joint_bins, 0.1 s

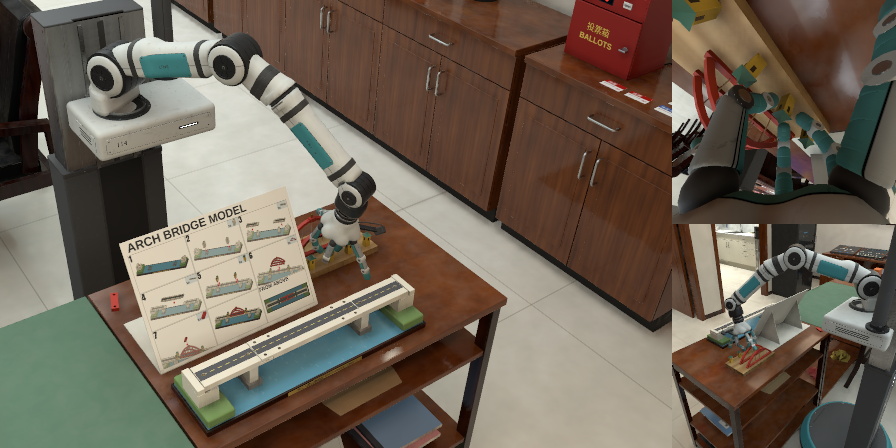R joints -29 66 67 10 65 113, 553 319 52, -34 0 -94, 0 -100 1, 31, tips 0 -24 146, 112 -36 129, 14 19 147, -14 19 147, -112 -36 130. Torso joints 767. Base. Camera 1838 -692 1310, -64 51 -58, 59 80 5

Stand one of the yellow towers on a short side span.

128 128 127 128 128 128 51 128 128 128 128 128 128 128 128 128 128 128 128 128 128 128 128 128 128 128
